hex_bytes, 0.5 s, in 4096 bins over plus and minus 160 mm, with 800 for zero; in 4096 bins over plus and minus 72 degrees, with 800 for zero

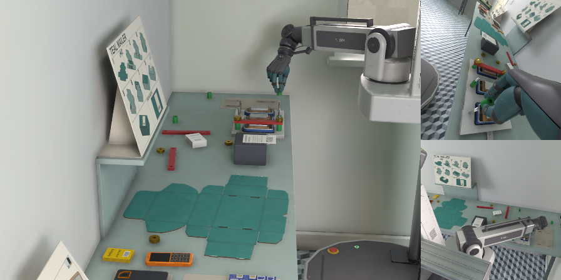R 283 816 2642, -1 100 -1, -54 -1 -84, 12, tips 15 33 122, 24 58 122, 6 62 123, -8 29 64, -17 31 57. Base. Camera 941, 0 37 93, 100 0 0

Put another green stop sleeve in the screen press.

8027D08B5805801833E357FF7C880780381D80480781C8057FA80886D7F8803860800800800
